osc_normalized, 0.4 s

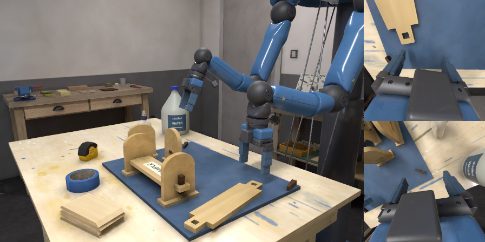R 599 -180 174, 38 3 -93, -13 -99 -8, 94. L 550 233 59, 4 -1 -100, 4 -100 1, 94. Base. Camera 1083 928 412, -37 -90 -24, -92 39 -2

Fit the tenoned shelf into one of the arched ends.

[0.000, 0.000, 0.000, 0.000, 0.000, 0.000, -1.00, 0.002, -0.001, -0.001, 0.000, 0.000, 0.000, -1.00, 0.329, 0.060, 0.191]
